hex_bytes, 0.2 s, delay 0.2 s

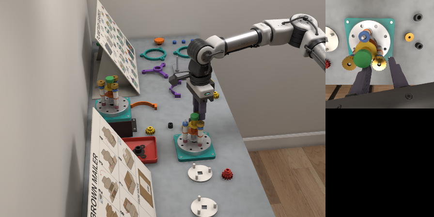R 99 817 1206, 0 100 1, -34 -1 94, 34. Base. Camera 1740, -1 55 83, 100 3 0

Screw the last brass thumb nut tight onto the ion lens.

805801765800800800A5B800800800
